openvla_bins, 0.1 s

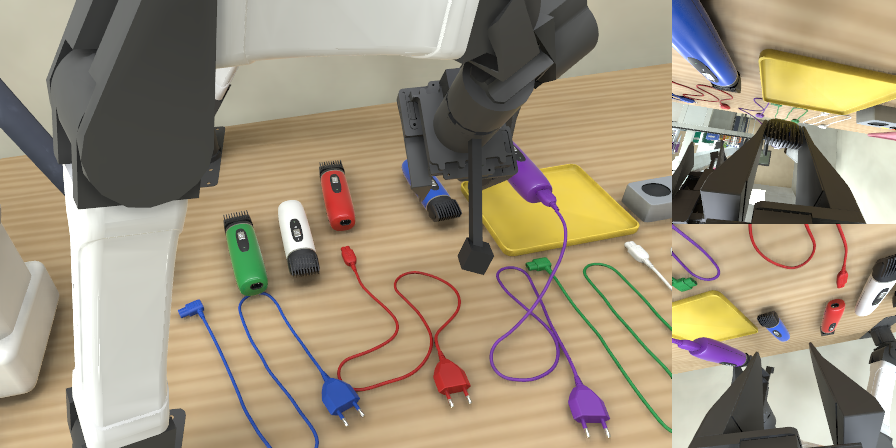R 124 -36 595, -4 18 98, -99 12 -6, 55. L 226 -121 764, 19 97 -18, 98 -17 12, 38. Camera 1266, -5 -77 -63

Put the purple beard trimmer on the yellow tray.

128 128 128 128 128 128 187 139 134 133 128 128 127 96
